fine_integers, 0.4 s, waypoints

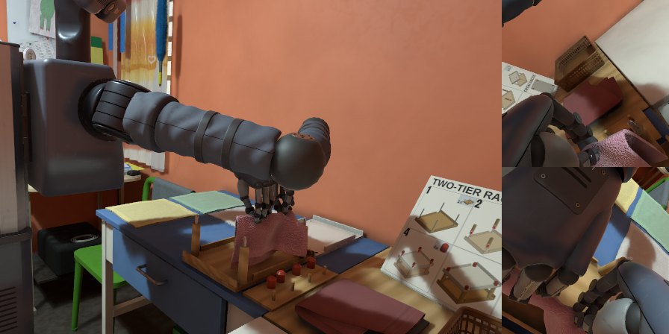R 474 -295 157, 1 -21 -98, -1 98 -21, 0, tips 16 45 123, 22 57 127, 4 57 124, -12 50 122, -28 52 109. L 365 -297 157, 0 -22 -98, -2 98 -22, 0, tips 18 -40 123, 21 -55 126, 8 -53 127, -13 -49 122, -28 -49 109. Base. Camera -247 -877 432, 70 69 -18, 71 -70 7
47385,-29461,15722,-155,31175,-3341,0,1606,4504,12258,2194,5679,12663,408,5696,12419,-1237,5035,12183,-2785,5208,10906,36513,-29654,15675,-250,31198,-3422,0,1756,-4003,12282,2137,-5498,12591,849,-5340,12688,-1280,-4948,12221,-2760,-4914,10932,0,0,0

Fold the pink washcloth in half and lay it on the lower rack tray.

47377,-28754,13722,-147,31077,-4152,51,2093,7764,10287,1899,3062,11430,468,4804,11995,-1238,5029,12184,-2776,5205,10907,36505,-28947,13675,-276,31213,-3433,0,2066,-7502,10303,1919,-3119,11408,489,-3838,11917,-1258,-4791,12113,-2752,-4910,10932,64,0,9
